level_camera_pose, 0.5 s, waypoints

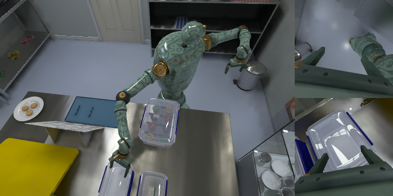R -251 1100 232, -31 79 -53, -87 0 50, 98. L 612 1027 944, -1 100 0, -99 -1 -14, 110. Base. Camera 1204, -5 82 57, 100 7 0
R437775308469579447413500550098 L653757486499600500401499486110 B500500500

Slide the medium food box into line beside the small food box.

R437778304470580448413500550098 L653757485499600500401499486110
